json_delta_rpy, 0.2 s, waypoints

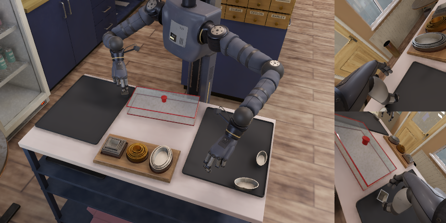R 462 -48 70, 0 0 -100, 53 85 0, 45, tips 15 17 124, 23 77 126, 6 77 125, -10 40 66, -21 39 59. L 527 610 96, 6 1 -100, -100 -1 -6, 60, tips 15 -9 125, 24 -85 126, 6 -84 125, -10 -41 66, -21 -40 60. Base. Camera 1177 993 1039, -52 -52 -68, -72 69 2

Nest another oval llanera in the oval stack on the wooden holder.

{"right": {"position": {"x": 0.1, "y": 0.0, "z": -0.1}, "rotation": {"roll": 0.0, "pitch": -0.1, "yaw": -0.4}, "grip": 0.46, "thumb": {"thumb_x": 0.1, "thumb_y": -0.1, "thumb_z": 0.0}, "index": {"index_x": 0.1, "index_y": -0.5, "index_z": 0.0}, "middle": {"middle_x": 0.0, "middle_y": -1.3, "middle_z": 0.2}, "ring": {"ring_x": 0.0, "ring_y": 0.0, "ring_z": 0.1}, "little": {"little_x": 0.3, "little_y": -0.8, "little_z": 0.1}}, "left": {"position": {"x": -56.4, "y": 106.6, "z": -20.4}, "rotation": {"roll": -1.0, "pitch": 3.1, "yaw": 33.8}, "thumb": {"thumb_x": 0.2, "thumb_y": -0.2, "thumb_z": 0.0}, "index": {"index_x": 0.0, "index_y": -0.2, "index_z": -0.1}, "middle": {"middle_x": 0.0, "middle_y": 0.8, "middle_z": -0.2}, "ring": {"ring_x": -0.1, "ring_y": -0.4, "ring_z": 0.0}, "little": {"little_x": -0.2, "little_y": 0.0, "little_z": -0.3}}}
